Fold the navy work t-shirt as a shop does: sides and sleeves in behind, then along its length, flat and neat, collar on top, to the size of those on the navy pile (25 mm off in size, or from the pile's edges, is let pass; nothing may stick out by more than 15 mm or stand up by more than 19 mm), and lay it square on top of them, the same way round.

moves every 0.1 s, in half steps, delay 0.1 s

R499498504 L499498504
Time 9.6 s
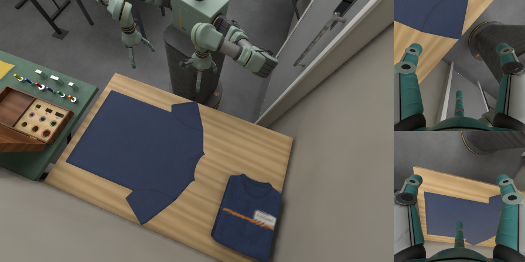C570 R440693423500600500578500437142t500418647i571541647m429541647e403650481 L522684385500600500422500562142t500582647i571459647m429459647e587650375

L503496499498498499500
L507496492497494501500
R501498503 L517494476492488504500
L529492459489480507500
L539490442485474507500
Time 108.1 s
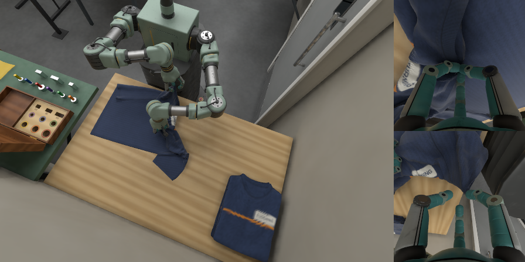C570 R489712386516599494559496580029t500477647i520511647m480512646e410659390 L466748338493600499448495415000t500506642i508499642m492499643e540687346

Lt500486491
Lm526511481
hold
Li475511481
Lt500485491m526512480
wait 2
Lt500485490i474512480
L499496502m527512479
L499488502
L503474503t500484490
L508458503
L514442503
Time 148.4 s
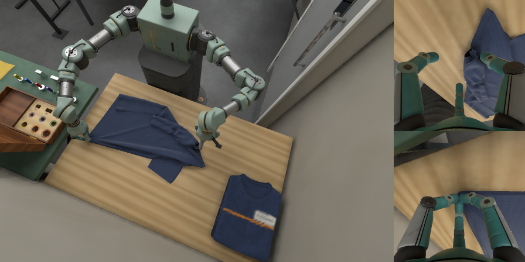C570 R362748322493597475591517538002t500490644i508504643m492503643e369683408 L527723314500600500464500407084t500550647i544475647m456475647e579672360

L456534487500486500500t500496500i496502500m504503500
L462530489499488502500t500495500i496502500m504502500
L471522492499490502500i496502500m505502500
L480514495i496502500m504502500
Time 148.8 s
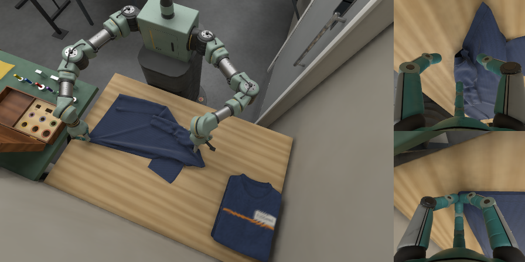C570 R362748322493597475591517538002t500490644i508504643m492503643e369683408 L520729312500600500471500404074t500544647i539477647m460477647e574675357

L490506499t500494499i491505499m509505499
Lt500500499i499501500m501501500
L497498503498500499500t500501500
hold
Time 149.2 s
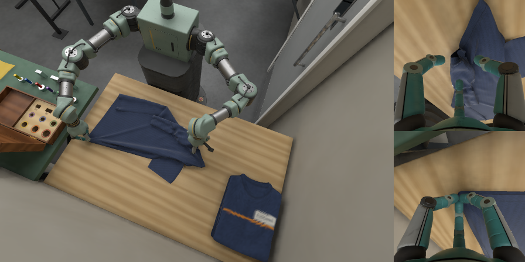C570 R362748322493597475591517538002t500490644i508504643m492503643e369683408 L519730311500600500472500404068t500542646i536479646m464479647e573676356

hold
hold
L500500500t500499500i499500500m501500500
L501504498t500496500i497502500m503502500
L502514494i496502499m504502499
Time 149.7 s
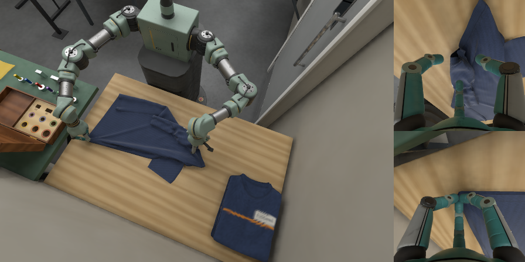C570 R362748322493597475591517538002t500490644i508504643m492503643e369683408 L518730311500600500472500404069t500543647i537479647m463479647e573676356

L503522492i497501500m503501500
L503530491t500495500i496502500m504502500
L501536490t500495500i496502501
L500540494t500495500m504502500
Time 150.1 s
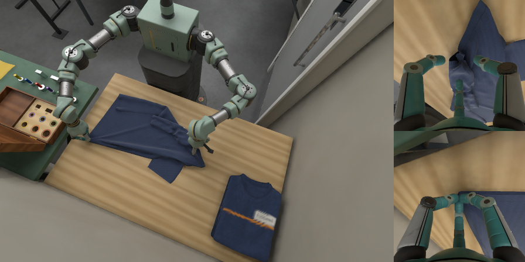C570 R362748322493597475591517538002t500490644i508504643m492503643e369683408 L519734309500600500472500404060t500538647i533481646m467481646e573679355

L499540496t500496500i496503500m504502500
L498538499t500496499i496503499m504503499
L498532499t500498500i498501500m502501500
L497524501t500496499i495503499m504503499
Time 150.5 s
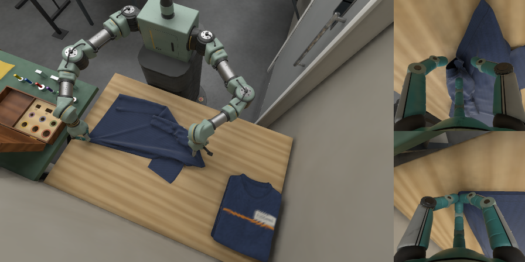C570 R362748322493597475591517538002t500490644i508504643m492503643e369683408 L519741308500600500472500404049t500532646i528484646m472484646e572682355

L499516502t500500501i500500501m500500501
Lt500501500
hold
Lt500501500i501499500
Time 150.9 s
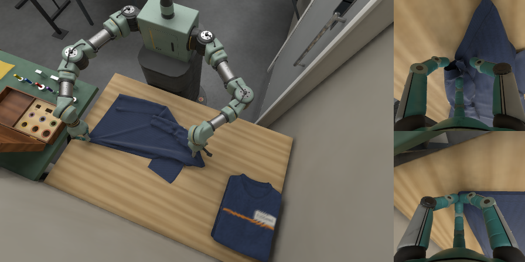C570 R362748322493597475591517538002t500490644i508504643m492503643e369683408 L519744308500600500472500404048t500532647i527484647m472484647e572684355

Lt500496500i497502499m504502500
Lt500496499i494504498m505503498
Lt500492498i488507496m511506496
Lt500489496i484509494m514508494
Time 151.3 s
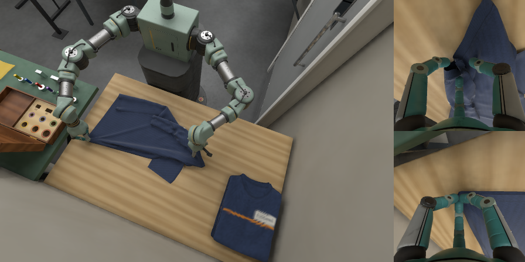C570 R362748322493597475591517538002t500490644i508504643m492503643e369683408 L519745308500600500472500404038t500528646i522487645m477487645e572684355

Lt500493498i491505497m509505497
L499498502t500500502i503498503m498499503
Lt500503502i503498503m497498503
Lt500503503i507496504m495497504
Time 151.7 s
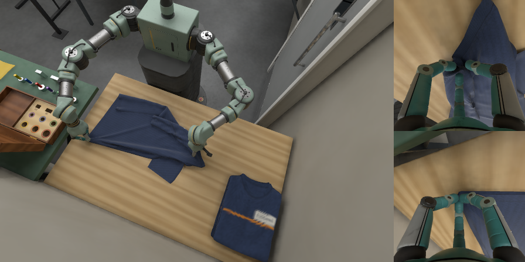C570 R362748322493597475591517538002t500490644i508504643m492503643e369683408 L519745308500600500472500404027t500523646i517490645m482489645e572684355

hold
Lt500497501i500500501m501501501
Lt500498499i498501499m502501499
Lt500495498i492504497m507504497
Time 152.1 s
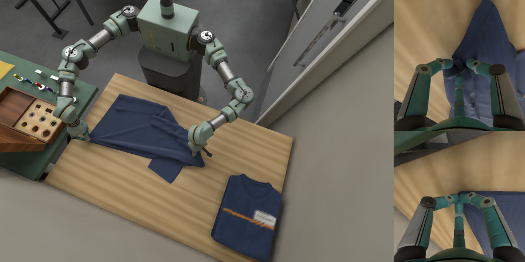C570 R362748322493597475591517538002t500490644i508504643m492503643e369683408 L519745308500600500472500404027t500522646i518490646m482489646e572684355

Lt500498499i498501499m502501499
Lt500495499i495503498m506503498
Lt500492497i492505496m509505496
Lt500500501i502499502m498499502
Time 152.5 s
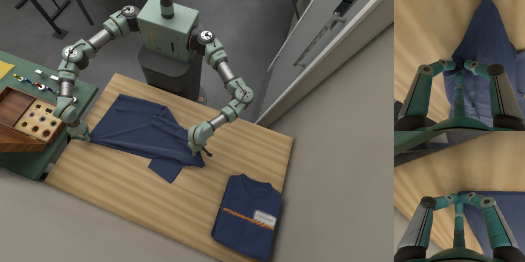C570 R362748322493597475591517538002t500490644i508504643m492503643e369683408 L519745308500600500472500404016t500517645i513492644m487492644e572684355

Lt500500501i500500501m501500500
Lt500497500i496502499m504502499
Lt500491496i489506494m511507494
hold
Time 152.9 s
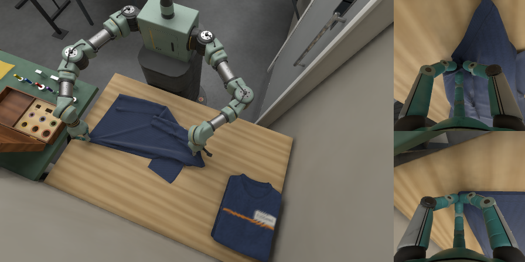C570 R362748322493597475591517538002t500490644i508504643m492503643e369683408 L519745308500600500472500404007t500513644i509495643m490494643e572684355

Lt500503502i504498503m496498503
Lt500501501i501499501m500500501
Lt500496499i495502498m505503497
L499498504t500492496i491505495m510505494
Lt500493497m509505495
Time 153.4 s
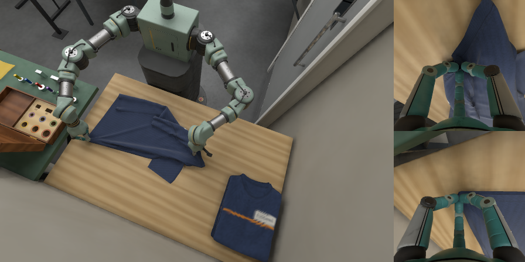C570 R362748322493597475591517538002t500490644i508504643m492503643e369683408 L519745308500600500472500404004t500511644i508496643m491496643e572684355

Lm508504496
hold
Lt500495498
Li492504497
Lm508504496
Li492504496
Lt500494498m509504496
Lt500494497m509504495
hold
Lt500493497i491504495m510504495
hold
L499496502
L501490503i491505495
L501480504
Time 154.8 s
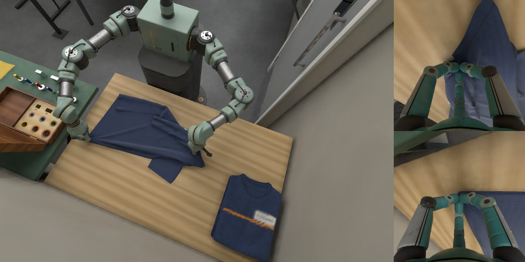C570 R362748322493597475591517538002t500490644i508504643m492503643e369683408 L519745308500600500472500404003t500510645i508496644m492496644e572684355

L504468506
L507456509
L514450513
L519448517
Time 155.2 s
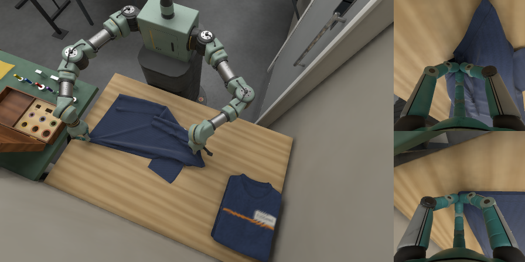C570 R362748322493597475591517538002t500490644i508504643m492503643e369683408 L520740309500600500472500404003t500510645i508496644m492496644e573681356

L522454521500498500500
L531462521500494500500
L538470524500492500500
L546476527500490500500
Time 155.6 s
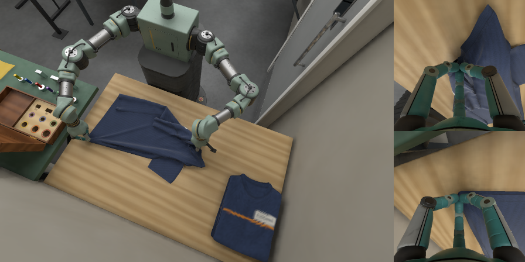C570 R362748322493597475591517538002t500490644i508504643m492503643e369683408 L525732312500600499474499403002t500510645i508496644m492496644e578678359

L551480529502490501500m510505494
L553484531503490499500
L550492532503490499500
L545502530501490498500
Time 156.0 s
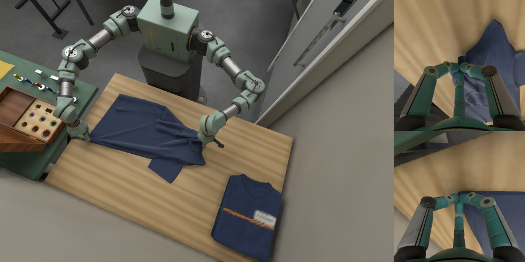C570 R362748322493597475591517538002t500490644i508504643m492503643e369683408 L532730316500600500479500402002t500510645i508496644m491496644e586677364

L541516529500488500500
L537526528500490500500
L533534528500490500500
L526534524500492500500
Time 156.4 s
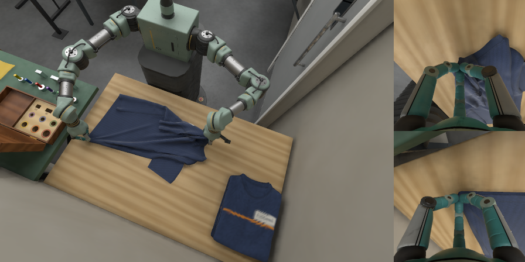C570 R362748322493597475591517538002t500490644i508504643m492503643e369683408 L540734321500600500486500401002t500510645i508496644m491497644e592679369

L519528519
L511518512500496500500
hold
L501502504
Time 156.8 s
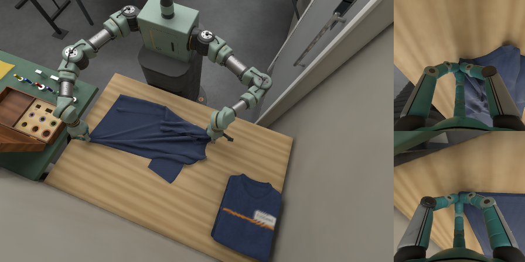C570 R362748322493597475591517538002t500490644i508504643m492503643e369683408 L542738323500600500489500401003t500510645i508496644m491497644e594681371

hold
hold
hold
L501498503
L501502503
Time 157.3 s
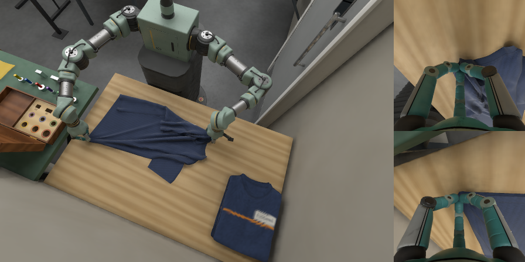C570 R362748322493597475591517538002t500490644i508504643m492503643e369683407 L543739323500600500489500401002t500510645i508496644m491497644e594682371

L505510504
L506516506
L510524508
L510526508
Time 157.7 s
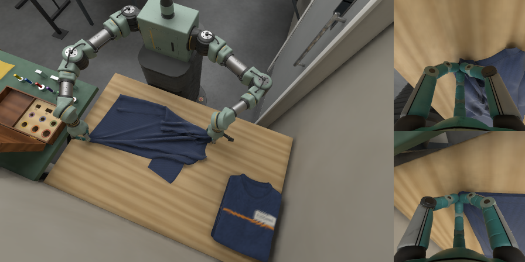C570 R362748322493597475591517538002t500490644i508504643m492503643e369683408 L544741324500600500489500401003t500510645i508496644m491497644e595683372

L511526506
L509524505i490505495
L507518505
L505510504
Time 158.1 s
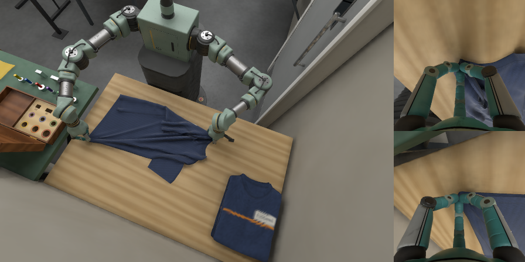C570 R362748322493597475591517538002t500490644i508504643m492503643e369683408 L545746324500600500489500401003t500510645i508496644m491497644e596684373

L503504503
hold
hold
Lt500493497
hold
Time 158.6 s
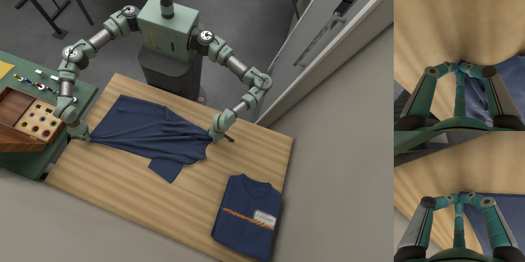C570 R362748322493597475591517538002t500490644i508504643m492503643e369683407 L546747324500600500489500401003t500509645i508495645m491497645e596685373

Lm512504494
Lt500495497i492505495m510503495
Lt500503500i500500499m502498499
L499496504t500510501i508496501m494494501
L499494504t500520502i518490502m484488502
Lt500510502i511494502m491492502
L499492502t500512501i513492501m487492501
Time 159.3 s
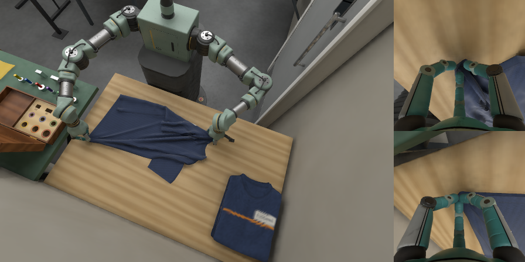C570 R362748322493597475591517538002t500490644i508504643m492503643e369683407 L546747324500600500489500401032t500524647i520488646m480488646e597684373

L499492502t500504500i505497500m495497500
L499488502t500512500i511494500m489494500
L499484502t500505500i505497500m495497500
L499476502t500512500i510494500m490494500
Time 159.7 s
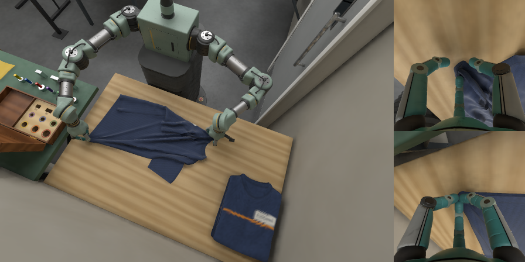C570 R362748322493597475591517538002t500490644i508504643m492503643e369683407 L546745324500600500489500401050t500533647i529484647m471484647e597684374

L499468504t500505500i505497500m495497500
L499460504t500512500i511494500m489494500
L499458504t500505500i505497500m495497500
L499460502t500512500i510494500m490494500
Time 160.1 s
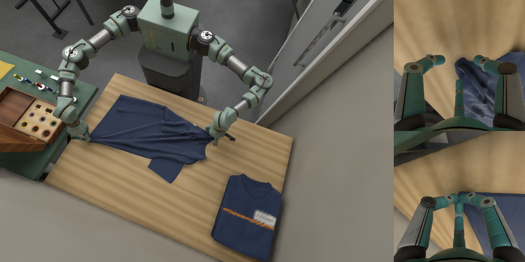C570 R362748322493597475591517538002t500490644i508504643m492503643e369683408 L546740324500600500489500401071t500544647i537479647m463479647e597682374

L499466502t500505500i504497500m496497500
L497474501t500512500i511494500m490494500
L497482501t500509500i509495500m491495500
hold
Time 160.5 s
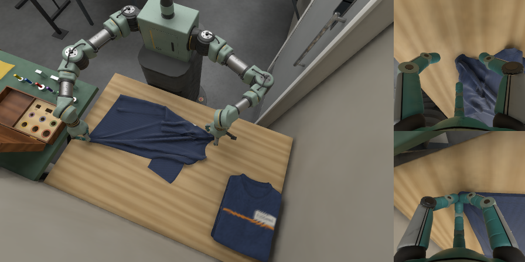C570 R362748322493597475591517538002t500490644i508504643m492503643e369683408 L546736324500600500489500401092t500555647i547473647m454473647e596681373

L499494504
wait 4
Rt500502499i497499498m503499498
Rt500494501i506504501m495504501
Rt500488502i511507503m489508503
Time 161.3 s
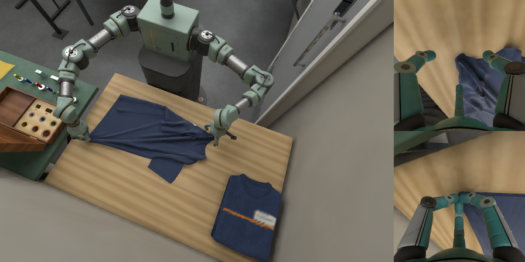C570 R362748322493597475591517538003t500489644i508504644m492504643e369683407 L546735324500600500489500401099t500557647i550471647m450471647e596681373

Rt500487502i512508503m487508503
Rt500492502i509505503m491505503
hold
hold
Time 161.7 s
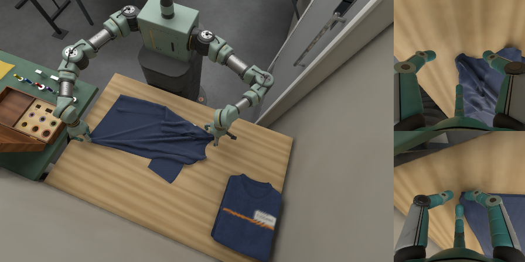C570 R362748322493597475591517538029t500477647i519511646m480511647e369683408 L546735324500600500489500401099t500557647i550471647m450471647e596681373

Rt500496500i505503500m496502500
Rt500488500i514508500m489506500
R499496504i516509500
Ri515509500
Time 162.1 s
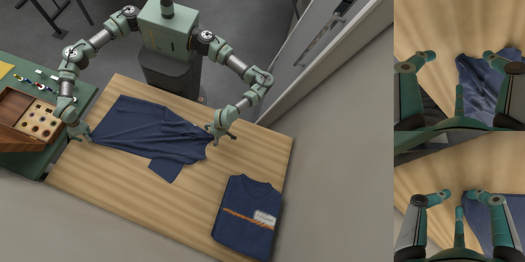C570 R362748322493597475591517538050t500466647i528516646m471516647e369683407 L546735324500600500489500401099t500557647i550471647m450471647e596681373

Ri512507500
Ri509506501
Rt500496500i510506501m497502500
Rt500487500i517510500m490506500
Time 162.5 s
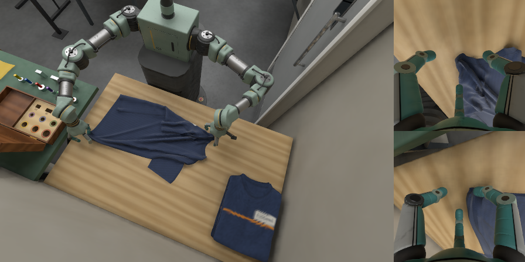C570 R362747322493597475591517538060t500463647i535520645m468518647e369682407 L546735324500600500489500401099t500557647i550471647m450471647e596681373

Ri519511500m490506500
R501502504i518510500
Ri514508500
hold
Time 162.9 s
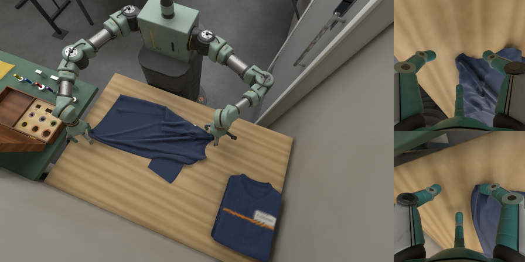C570 R362747322493597475591517538082t500452647i546526645m459523647e369682407 L546735324500600500489500401099t500557647i550471647m450471647e596681373

Rt500499500m498501500
R498504506i508505501
R500498506500500500500t500497500i509506501m497502500
R500488506502500501500
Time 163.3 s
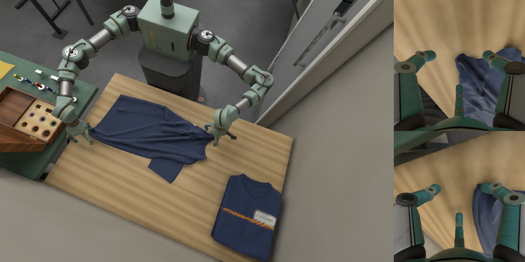C570 R362746322493597476591516538086t500451647i548527645m458524647e369682407 L546735324500600500489500401099t500557647i550471647m450471647e596681373

R502480507503500499500t500495500i509506501m496503500
R504468508503500499500t500495500m496503500
R504458508503500499500t500494500i502501501m495503500
R505456510504500499500i496497501m496502500
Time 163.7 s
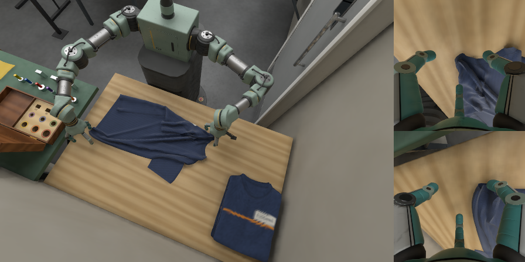C570 R362741323493597478591515538101t500445647i556533647m453527647e369679407 L546735324500600500489500401099t500557647i550471647m450471647e596681373

R503460510504500499500t500497500i494496500m496502500
R504470508
R502478505503500499500
hold
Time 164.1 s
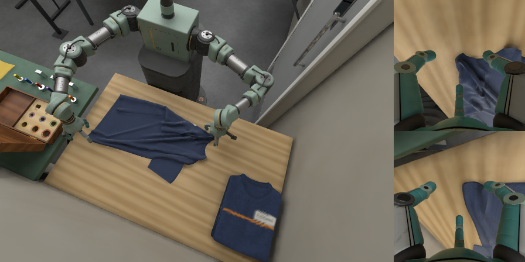C570 R363737324493598480591514539100t500443647i551529647m450529647e370676407 L546735324500600500489500401099t500557647i550471647m450471647e596681373

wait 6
R501498504
hold
hold
hold
B496500500
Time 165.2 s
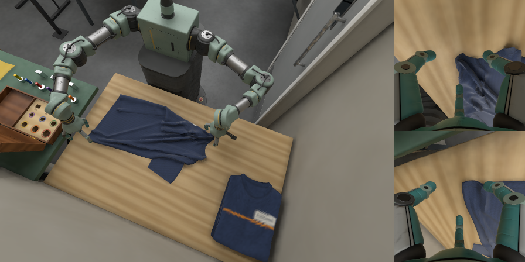C570 R363737324494598480591514539100t500443647i551529646m450529647e371675406 L546735324500600500489500401099t500557647i550471647m450471647e596681373

B485500500
L501496504 B469500500
B454500500
B445500500
